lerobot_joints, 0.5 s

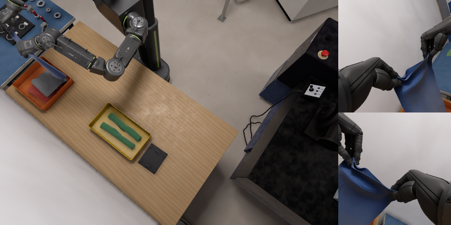R joints 144 44 -121 107 72 -48 73, 587 -144 1206, 45 17 -87, 88 5 47, 0, tips 13 35 105, 18 42 106, 3 40 106, -11 38 103, -23 40 92. L joints 97 29 -63 95 65 -60 52, 591 -11 1210, 30 -47 -83, -83 30 -47, 0, tips 14 -34 105, 19 -45 106, 3 -39 106, -10 -38 102, -24 -40 92. Torso joints 653. Base. Camera 497 886 2095, -20 -21 -96, -72 70 0
{"right_j1.pos": 143.6, "right_j2.pos": 44.1, "right_j3.pos": -120.6, "right_j4.pos": 106.7, "right_j5.pos": 71.8, "right_j6.pos": -47.7, "right_j7.pos": 72.8, "right_grip.pos": 0, "right_thumb_x.pos": 13.4, "right_thumb_y.pos": 34.7, "right_thumb_z.pos": 105.0, "right_index_x.pos": 18.3, "right_index_y.pos": 42.1, "right_index_z.pos": 105.5, "right_middle_x.pos": 3.2, "right_middle_y.pos": 40.4, "right_middle_z.pos": 106.2, "right_ring_x.pos": -10.8, "right_ring_y.pos": 38.4, "right_ring_z.pos": 102.6, "right_little_x.pos": -23.3, "right_little_y.pos": 39.9, "right_little_z.pos": 91.8, "left_j1.pos": 97.2, "left_j2.pos": 29.3, "left_j3.pos": -63.2, "left_j4.pos": 94.8, "left_j5.pos": 65.2, "left_j6.pos": -60.3, "left_j7.pos": 51.6, "left_grip.pos": 0, "left_thumb_x.pos": 14.4, "left_thumb_y.pos": -33.7, "left_thumb_z.pos": 104.8, "left_index_x.pos": 18.7, "left_index_y.pos": -44.8, "left_index_z.pos": 106.3, "left_middle_x.pos": 3.2, "left_middle_y.pos": -38.9, "left_middle_z.pos": 105.9, "left_ring_x.pos": -10.2, "left_ring_y.pos": -37.9, "left_ring_z.pos": 102.1, "left_little_x.pos": -23.5, "left_little_y.pos": -40.2, "left_little_z.pos": 91.8, "t1.pos": 652.9, "forward.pos": 0.0, "left.pos": 0.0, "turn_left.pos": 0.0}

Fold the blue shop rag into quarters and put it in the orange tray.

{"right_j1.pos": 142.2, "right_j2.pos": 44.1, "right_j3.pos": -121.4, "right_j4.pos": 109.2, "right_j5.pos": 67.1, "right_j6.pos": -49.5, "right_j7.pos": 78.2, "right_grip.pos": 0, "right_thumb_x.pos": 18.4, "right_thumb_y.pos": 74.1, "right_thumb_z.pos": 79.0, "right_index_x.pos": 15.1, "right_index_y.pos": 19.5, "right_index_z.pos": 93.6, "right_middle_x.pos": 4.4, "right_middle_y.pos": 27.6, "right_middle_z.pos": 98.5, "right_ring_x.pos": -10.7, "right_ring_y.pos": 38.8, "right_ring_z.pos": 102.5, "right_little_x.pos": -22.6, "right_little_y.pos": 39.6, "right_little_z.pos": 91.6, "left_j1.pos": 94.8, "left_j2.pos": 29.7, "left_j3.pos": -63.3, "left_j4.pos": 94.1, "left_j5.pos": 66.3, "left_j6.pos": -58.0, "left_j7.pos": 48.4, "left_grip.pos": 0, "left_thumb_x.pos": 18.8, "left_thumb_y.pos": -72.3, "left_thumb_z.pos": 79.7, "left_index_x.pos": 14.5, "left_index_y.pos": -19.9, "left_index_z.pos": 92.7, "left_middle_x.pos": 4.8, "left_middle_y.pos": -27.1, "left_middle_z.pos": 98.4, "left_ring_x.pos": -10.2, "left_ring_y.pos": -37.9, "left_ring_z.pos": 102.2, "left_little_x.pos": -23.1, "left_little_y.pos": -40.7, "left_little_z.pos": 91.7, "t1.pos": 652.9, "forward.pos": 0.2, "left.pos": -0.1, "turn_left.pos": 0.0}
